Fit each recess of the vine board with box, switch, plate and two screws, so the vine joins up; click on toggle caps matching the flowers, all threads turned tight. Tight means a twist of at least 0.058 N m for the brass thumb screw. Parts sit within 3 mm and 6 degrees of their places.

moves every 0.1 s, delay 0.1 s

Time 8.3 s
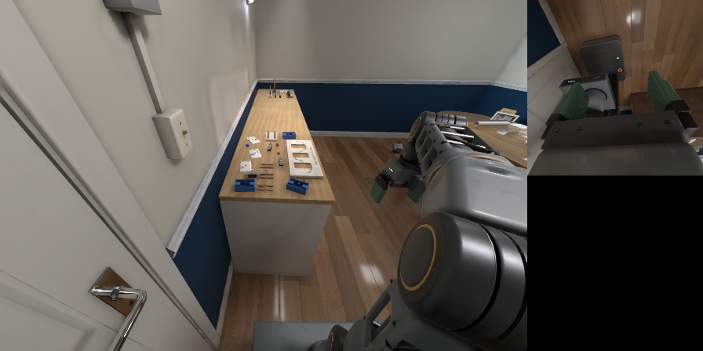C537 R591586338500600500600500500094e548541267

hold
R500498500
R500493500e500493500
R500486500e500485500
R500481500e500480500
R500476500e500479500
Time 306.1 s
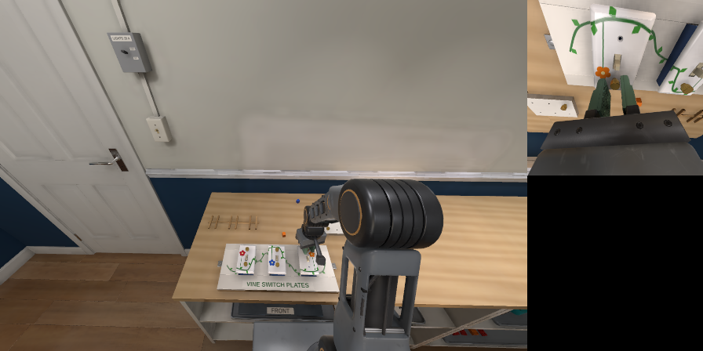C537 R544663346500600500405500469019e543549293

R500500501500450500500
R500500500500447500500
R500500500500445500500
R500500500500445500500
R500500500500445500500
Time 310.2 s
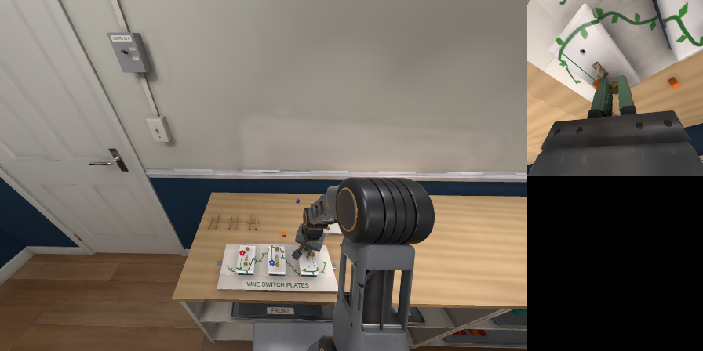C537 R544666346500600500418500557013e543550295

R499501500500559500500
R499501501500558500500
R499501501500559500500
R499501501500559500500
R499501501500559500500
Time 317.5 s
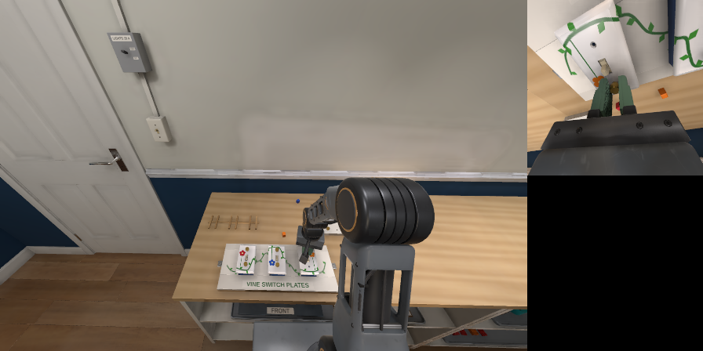C537 R544666346501600500403501524014e543550295

R500500500500504500500
R500500500500525500500
R500501500501547500500
R500501500501557500500
R500501501500558500500
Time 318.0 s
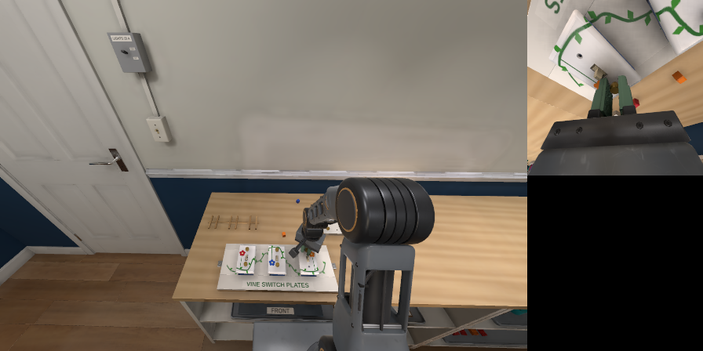C537 R544666346501600500425500566014e543550295

R500501501500559500500
R499501501501558500500
R499501501501558500500
R499501501500559500500
R499501501500559500500
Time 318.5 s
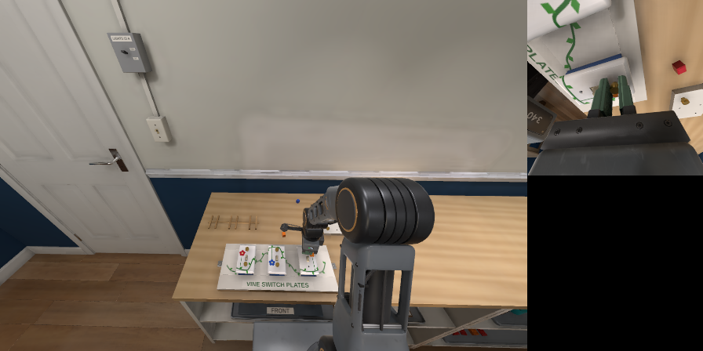C537 R544666346501600500526500597014e543550295

R500502501501559500500
R500502502501559500500
R500501502501559500500
R500502502501558500500
R500502502501558499500
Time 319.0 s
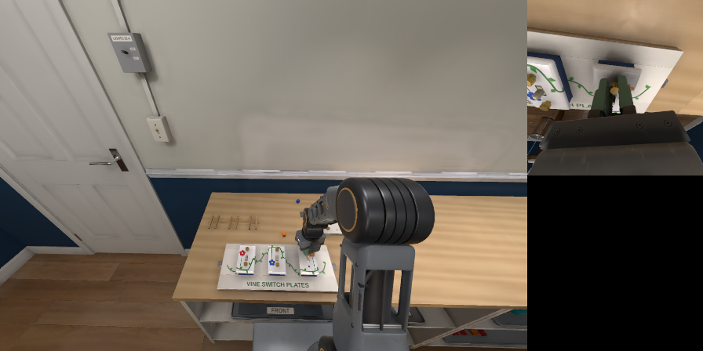C537 R544666346500600500598500518014e543550295

R500502502501559499500
R500502502501559500500
R500502502501559500500
R501502502501559500500
R501502502501558500500
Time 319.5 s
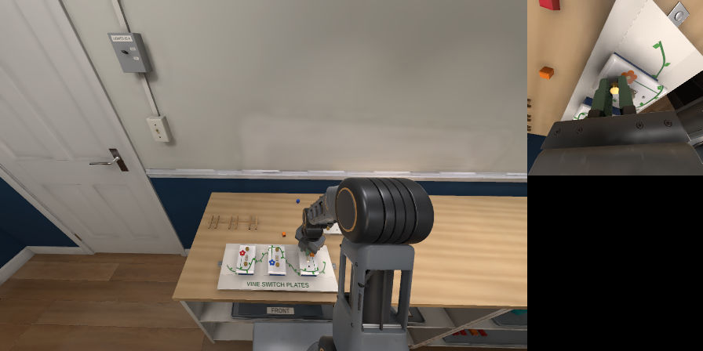C537 R544666346501600500559499419014e543550296

R501502502501558500500
R501502502501558500500
R501502501501559499500
R501502501500560499500
R500502501500559500500
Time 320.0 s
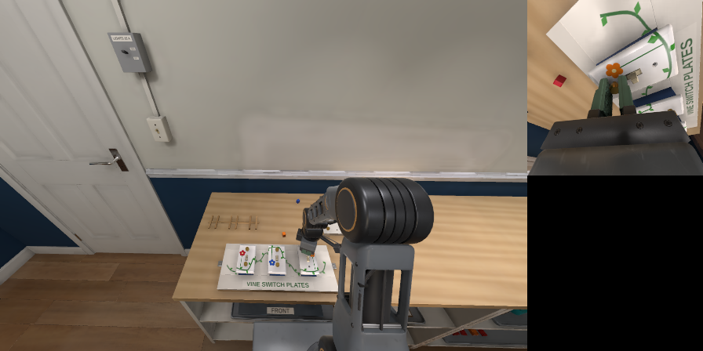C537 R544667346501600500453500412014e543550296

R500502501501559500500
R500502501501554500500
R500502500500534500500
R500502500500512500500
hold
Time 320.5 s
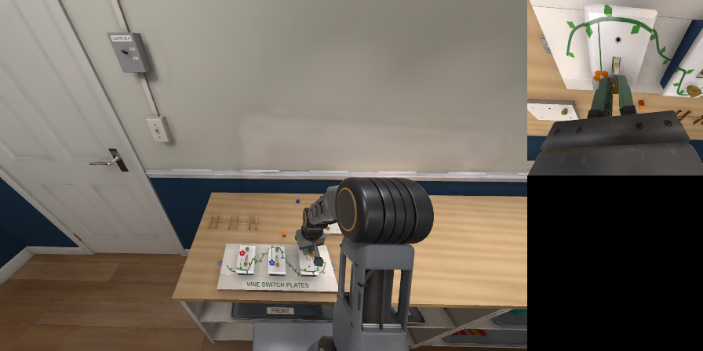C537 R544667346500600500402500478014e543550296

hold
R500502500500499500510
R500502500500499500506
hold
hold
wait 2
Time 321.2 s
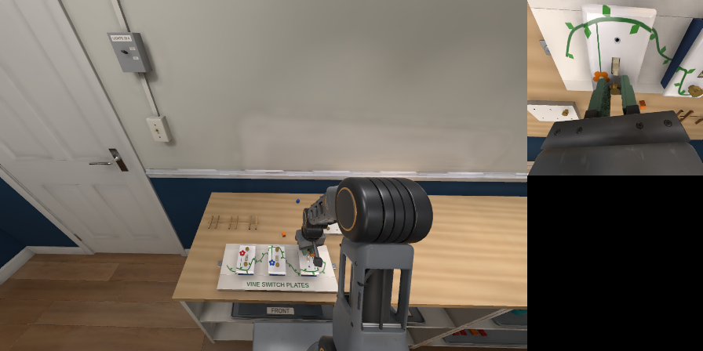C537 R544667346500600500402500478020e543550296

R500498500
R500491500500498500500
R500486500500493500500
R500489500500477500500
R500496501500460500500
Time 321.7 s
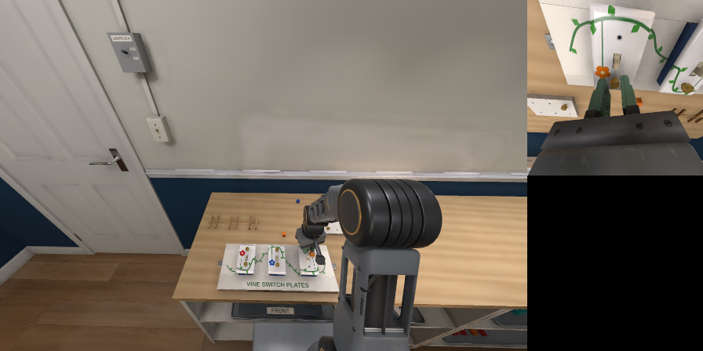C537 R544663346500600500405500469020e543549293

R500500500500450500500
R500500500500446500500
R500500500500444500500
R500500500500445500500
R500500500499445500500
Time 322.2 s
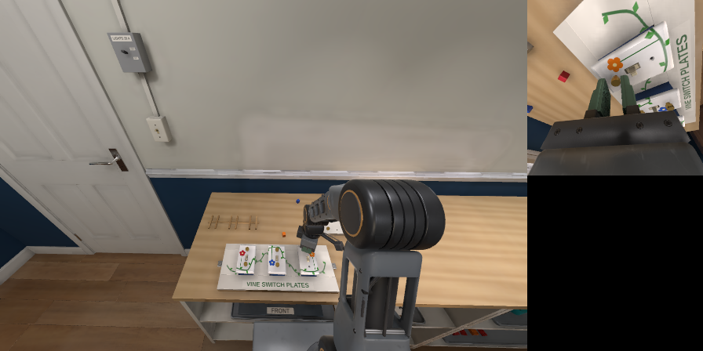C537 R544663346501600500473501404020e543548292

R500500500499445500500
R500501500500445500500
R500500500500445500500
R500500500500446500500
R500500500500445500500
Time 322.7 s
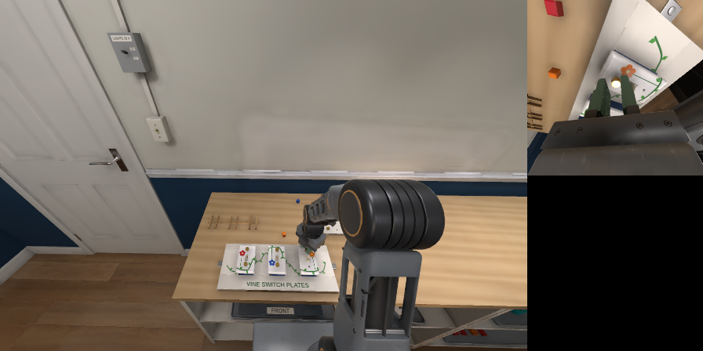C537 R544663346501600500570500429020e543548292

R500500500500445500500
R500500500499444500500
R501500500499445500500
R500500500500445500500
R500500500500444500500
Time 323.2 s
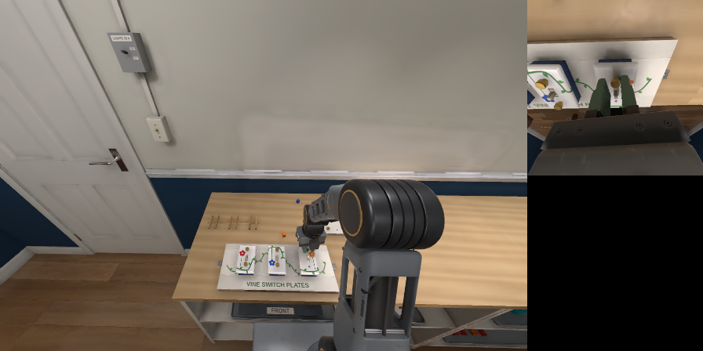C537 R544663346500600500597500525020e543548292

R500500500500445500500
R500500500500445500500
R500500500500444500500
R500500500500445500500
R500500500500445500500
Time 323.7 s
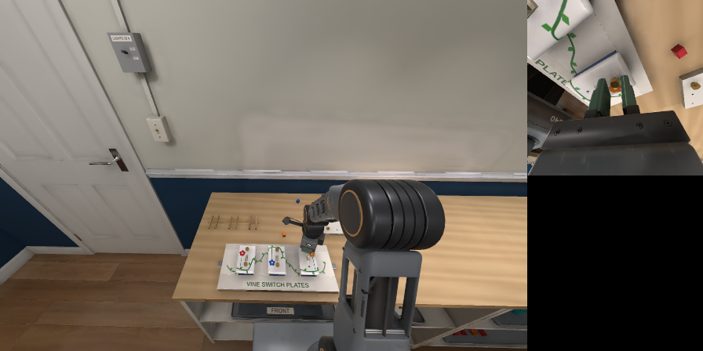C537 R544663346500600500526500597020e543548292

R500500500500445500500
R500500500500445500500
R500500500500445500500
R500500500500446500500
R500500500500450500500
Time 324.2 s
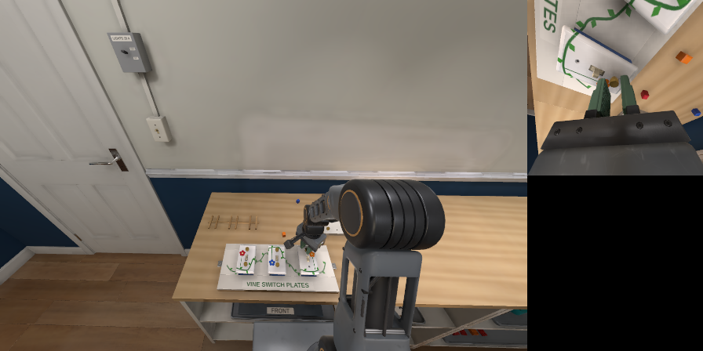C537 R544663346500600500429500570020e543548292

R500501500500456500500
R500507500500472500500
R500513500500489500500
R500510500
hold
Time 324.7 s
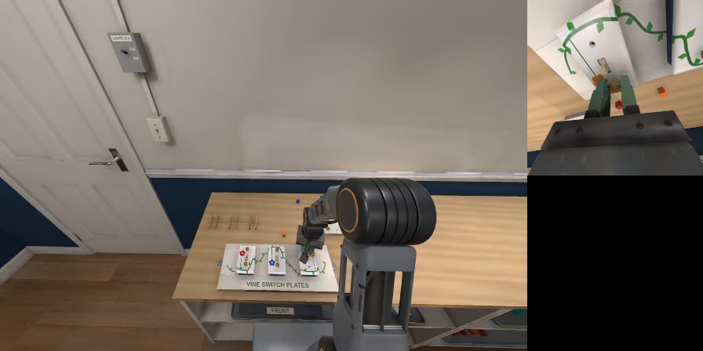C537 R544666346500600500403500523020e543549295

hold
hold
R501500500500500500480
hold
R500500500
hold
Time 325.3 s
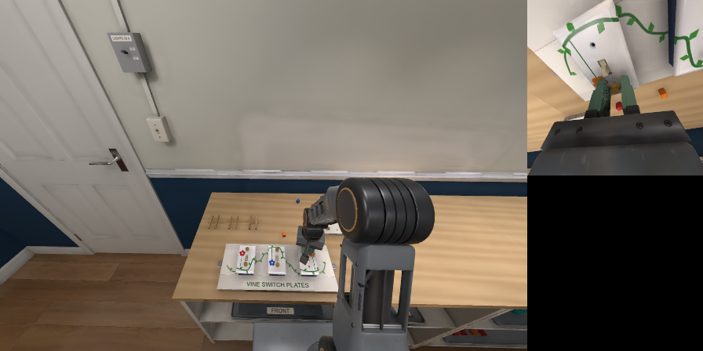C537 R544667346500600500403500523020e544550295

hold
hold
R500500500500504500500
R500501500500525500500
R500501500500547500500
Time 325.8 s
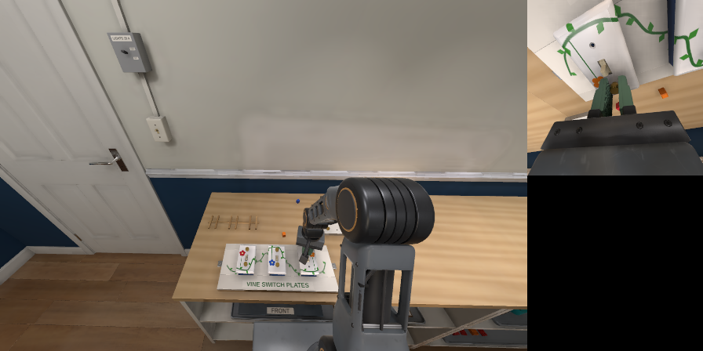C537 R544667346500600500403500526014e543550295

R500501500500557500500
R500501501500559500500
R500501501500559500500
R499501501500559500500
R499502501500559500500
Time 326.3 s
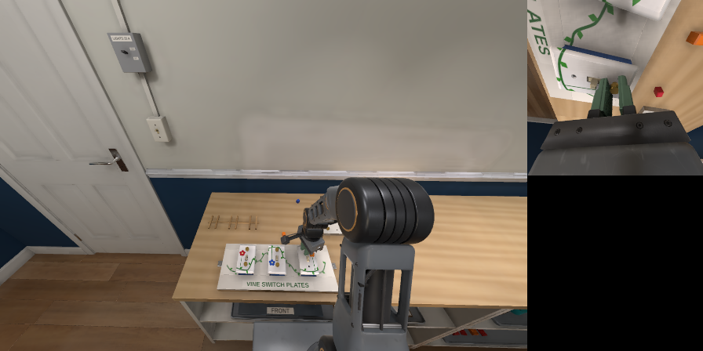C537 R544667346500600500471500596014e543550296

R499502501500558500500
R499502501500559500500
R500502501501559500500
R500502502501559500500
R500502502500559500500
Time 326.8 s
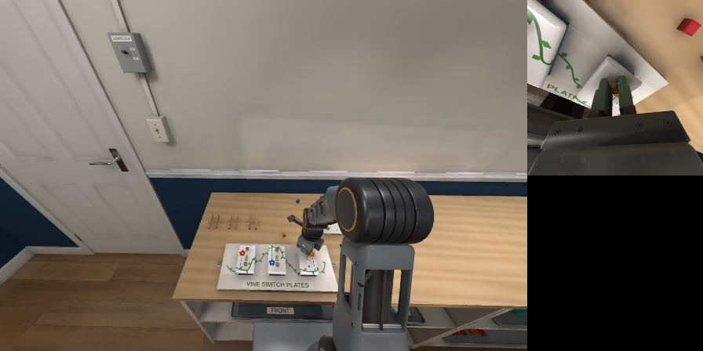C537 R544667346500600500573500568014e543550296

R500502502500559500500
R500502502501559500500
R500502502501559500500
R500502502501559500500
R500502502501559500500
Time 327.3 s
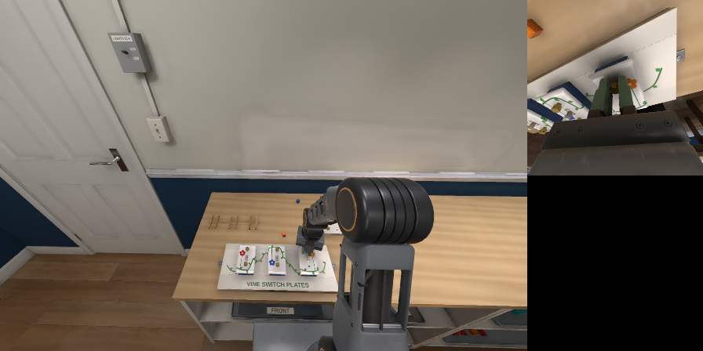C537 R544667346500600500593500463014e543550296

R501502502500559500500
R501502502500559500500
R501502502501559500500
R501502501501559499500
R501502501500559500500
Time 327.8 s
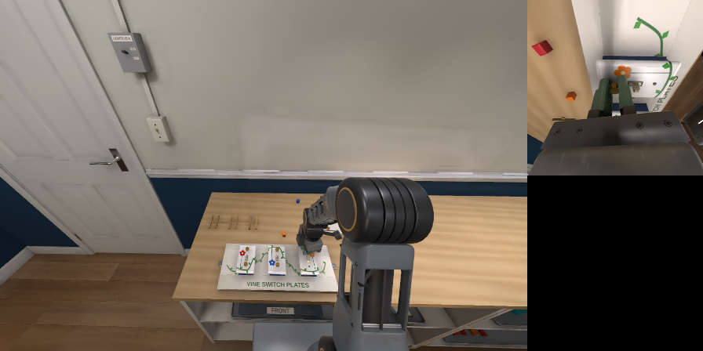C537 R544667346500600500507500400014e544550296

R500502501500558500500
R500502501500559500500
R500502501500559500500
R500502501500555500500
R500502500500534500500
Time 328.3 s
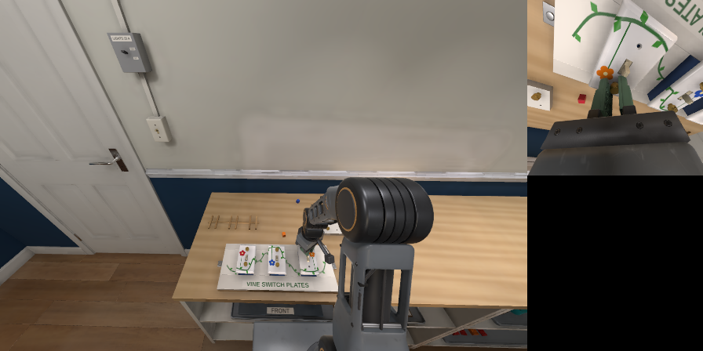C537 R544667346500600500413500450014e543550296

R500502500500512500500
hold
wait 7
R500502500500500500510
R500502500500500500506
hold
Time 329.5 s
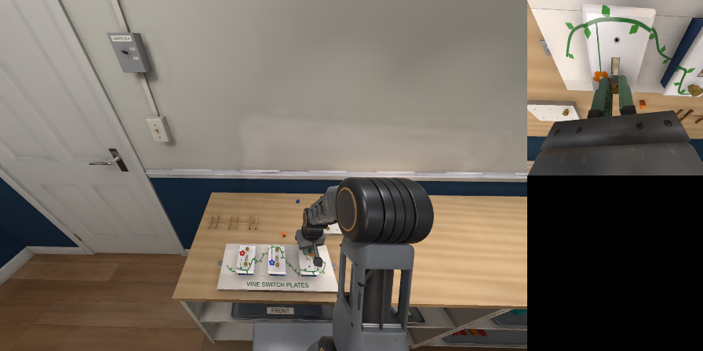C537 R544667346500600500402500479014e544550296

hold
hold
R500500500
R500495500
R500486500500499500500
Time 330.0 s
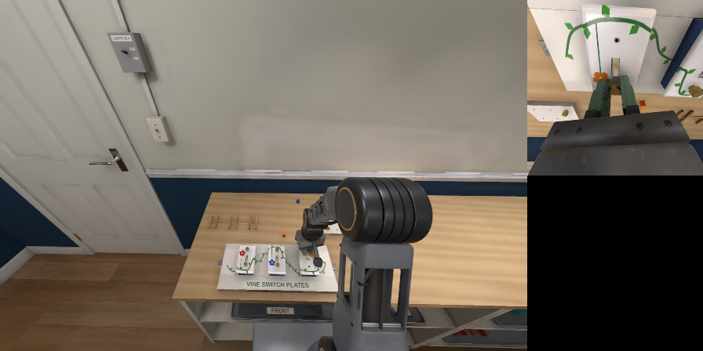C537 R544667346500600500402500479020e543550296

R502480502500492500500
R504480504500479500500
R507486507500467500500
R509495509500458500500
R510501510500453500500
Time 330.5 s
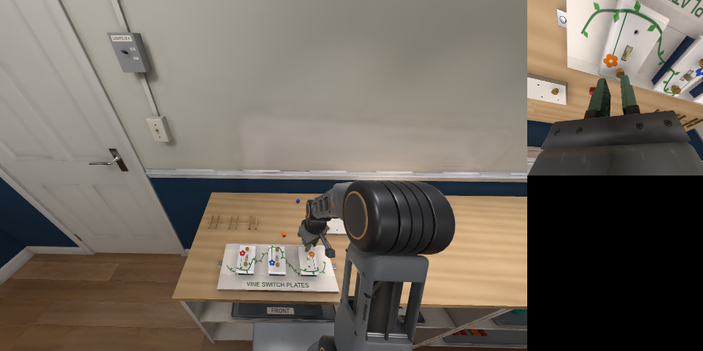C537 R546658348500600500417500444020e544547291

R510504510500453500500
R510504510500452500500
R510504510500452500500
R510504510500451500500
R510504510500452500500
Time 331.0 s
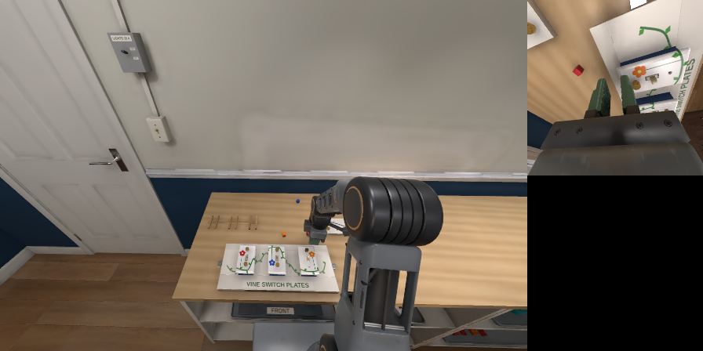C537 R552660354500600500494500400020e546550295

R510504510500452500500
R510504510500452500500
R510504510500452500500
R510504510501452500500
R510504509501452500500
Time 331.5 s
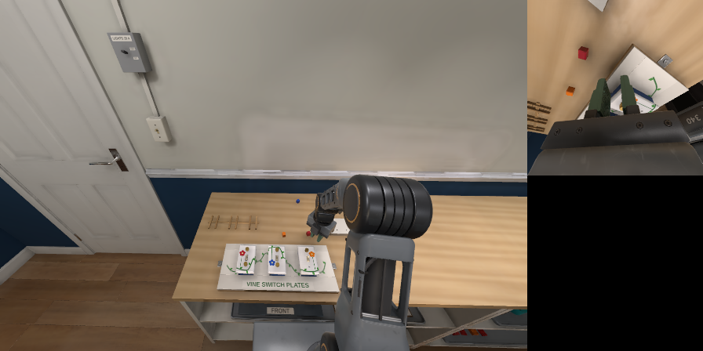C537 R557662360500600500576500435020e549553300

R510504510500452500500
R510504510500452499500
R510504510500451500500
R510504509500452500500
R510504510500452500500
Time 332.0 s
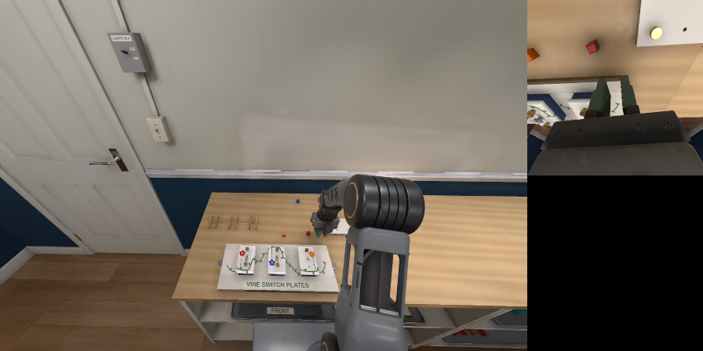C537 R563665365500600500598500520020e552556305

R510504510500452500500
R510504510500452500500
R510504510500452500500
R510504510501451500500
R510504510501452500500
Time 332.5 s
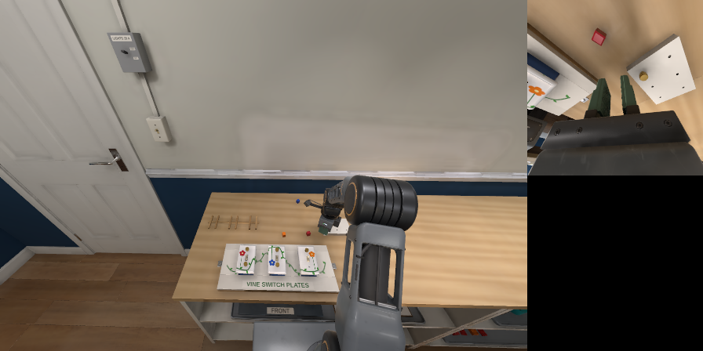C537 R568667371500600500543500590020e554561309

R510504510500452500500
R510504509500452500500
R510504510500452500500
R510504510500453500500
R510504510501453500500
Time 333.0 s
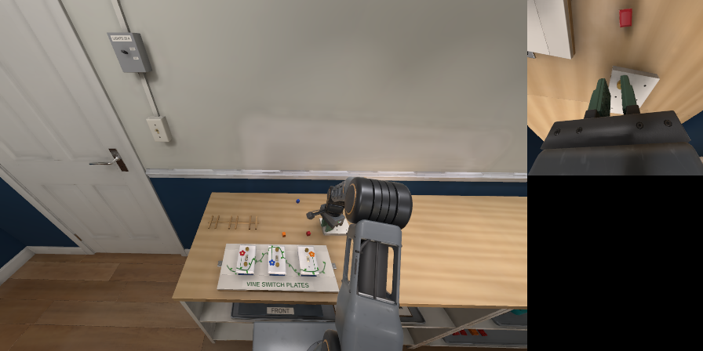C537 R574669376500600500455500589020e557565314

R508503508501460500500
R506502505500471500500
R504502503500483500500
R502501501500493500500
hold
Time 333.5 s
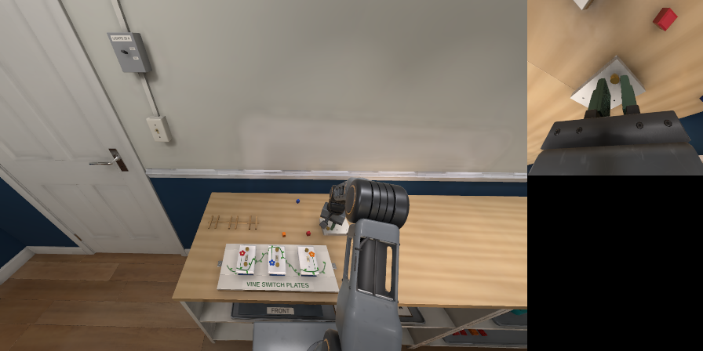C537 R577670380500600500414500551020e560569316

hold
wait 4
R499506500
R499512499501500499500
R499513499
R500510499500500500500
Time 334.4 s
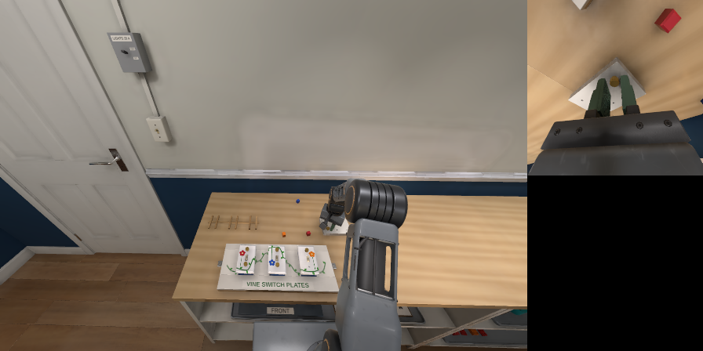C537 R577673379500600500414500551020e560570317

R500506500
hold
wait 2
R500500500500500500480
hold
hold
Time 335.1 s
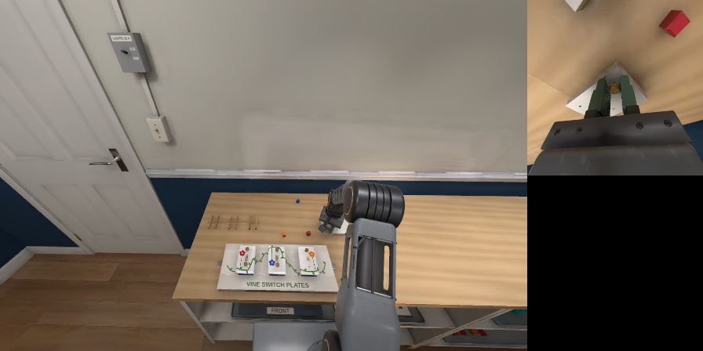C537 R577676379500600500414500551020e560571318

hold
hold
hold
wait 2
R500491500
R499482498
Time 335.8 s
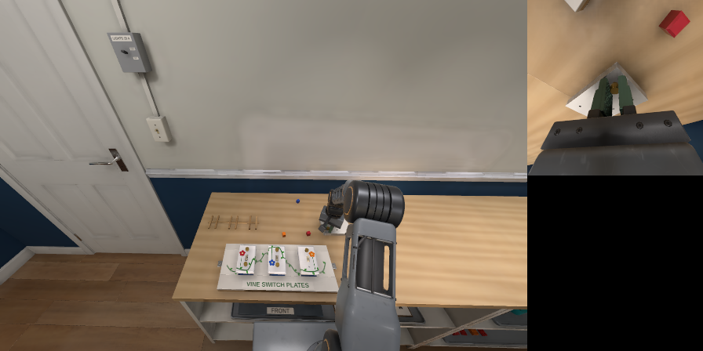C537 R577676379500600500414500551014e560571318

R494476491500498500500
R487475482500496500500
R479479471500495500500
R474486464499494500500
R473490461499493500500
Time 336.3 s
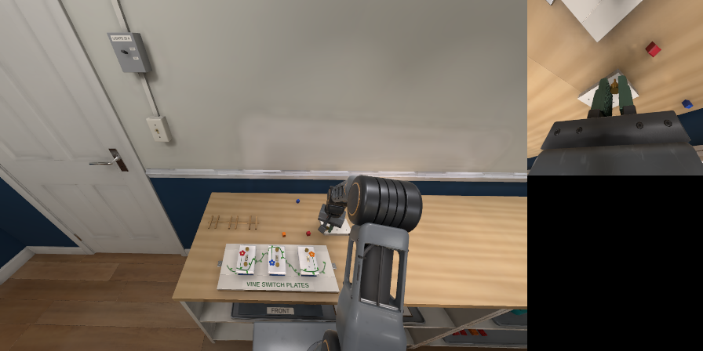C537 R570664369501600501411500546014e556560309

R472491460500492500500
R472491460500492500500
R472491460499493500500
R472491460499493501500
R472491461499493501500
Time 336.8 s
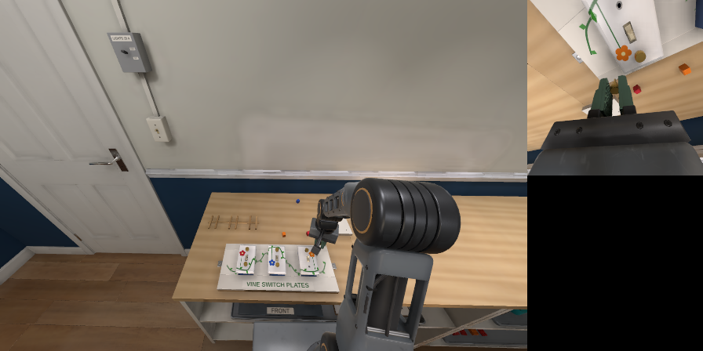C537 R555659347501600501406501533014e548548292

R474494464499493500500
R478499469500494500500
R486508480
R494513491499499500500
R498510498499499500500
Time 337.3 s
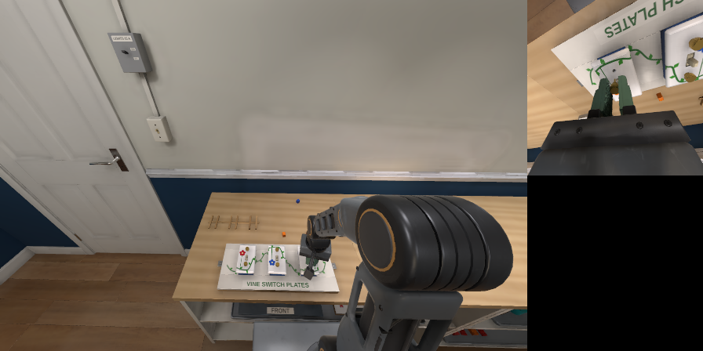C537 R544659331501600501403501524014e543543279

hold
hold
hold
hold
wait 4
R502502500500501501500
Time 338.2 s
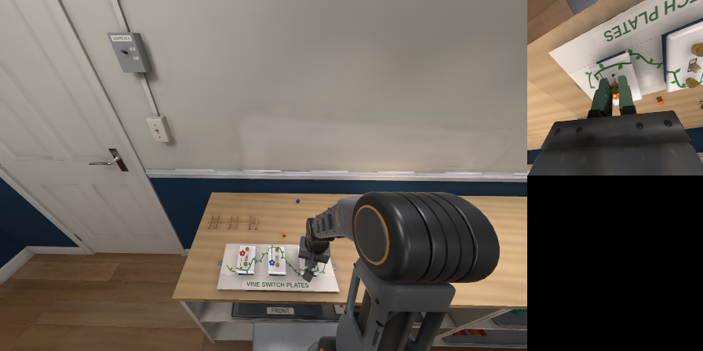C537 R543661331501600500403501523014e543544281

R503505500
R502505500
R500503501
R500503500
R499503499
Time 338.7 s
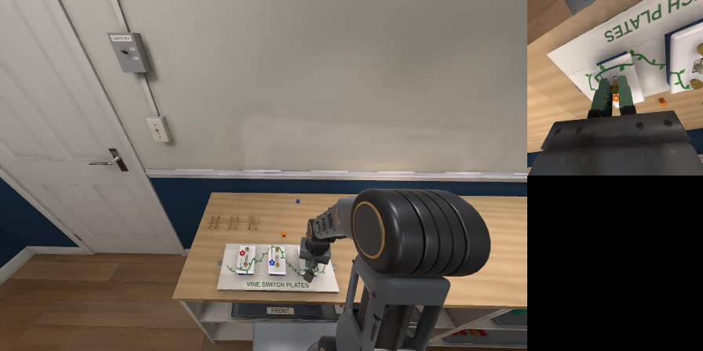C537 R544663331500600500403500524014e543544283

R499503498
R500503499
hold
hold
hold
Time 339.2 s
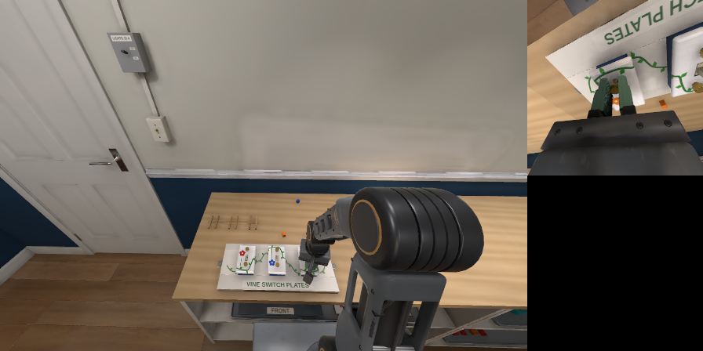C537 R544664331500600500403500524014e543545284

R500504500
R500507500
R500505500
hold
hold
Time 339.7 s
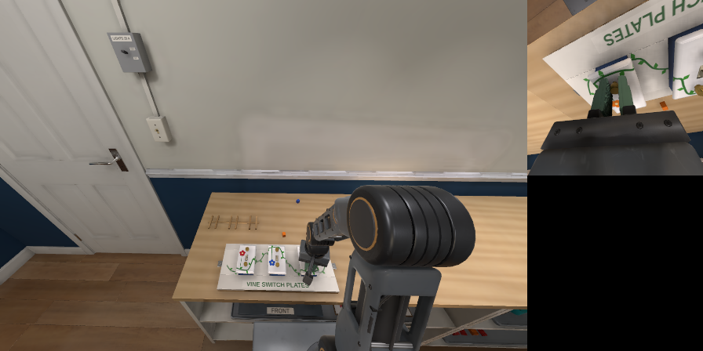C537 R544666331500600500403500524014e543545286

R500502500500525500500
R500502500500550500500
R500502500499559500500
R500502500499559500500
R500502500500560500500
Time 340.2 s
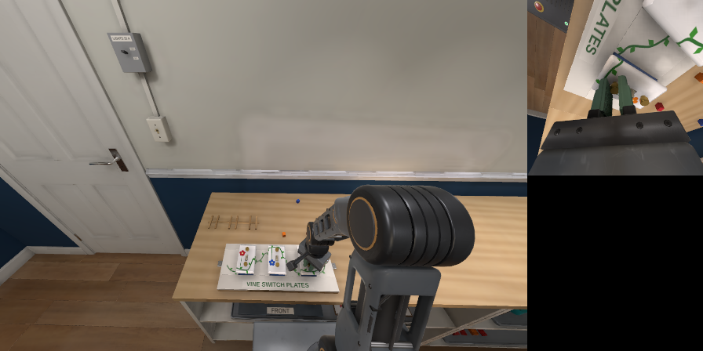C537 R544666331500600500442500581014e543545286

R500502500500559500500
R500502500499559500500
R500502500499559500500
R500502501500559500500
R500502501500559500500
